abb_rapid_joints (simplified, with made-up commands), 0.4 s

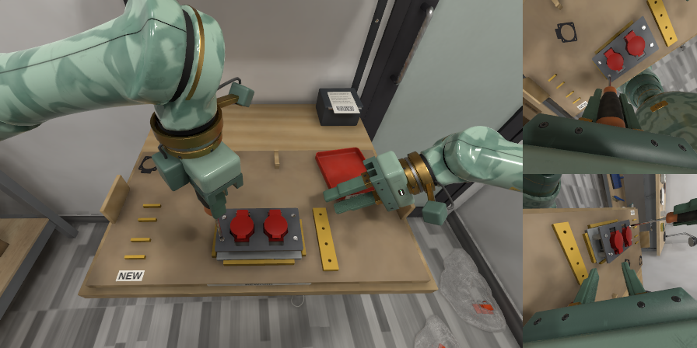R joints 80 67 -90 118 138 -49 38, 401 -141 122, -1 82 -57, -1 57 82, 42. L joints 94 26 -73 125 145 -133 -81, 347 74 207, 0 1 -100, -76 -65 0, 30. Torso joints 320. Base. Head 0 50. Camera 150 0 501, 64 0 -77, 0 -100 0
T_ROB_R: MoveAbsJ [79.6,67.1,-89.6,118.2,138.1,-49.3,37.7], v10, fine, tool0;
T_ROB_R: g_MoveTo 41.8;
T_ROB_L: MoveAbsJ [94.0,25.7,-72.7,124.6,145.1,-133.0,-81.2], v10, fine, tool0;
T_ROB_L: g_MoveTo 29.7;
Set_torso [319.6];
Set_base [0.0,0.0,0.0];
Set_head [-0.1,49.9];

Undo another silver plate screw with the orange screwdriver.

T_ROB_R: MoveAbsJ [79.6,67.0,-89.6,118.1,138.1,-49.3,37.7], v10, fine, tool0;
T_ROB_L: MoveAbsJ [90.4,24.8,-70.8,124.6,145.8,-137.5,-96.2], v40, fine, tool0;
T_ROB_L: g_MoveTo 0.0;
Set_base [0.0,0.1,0.0];
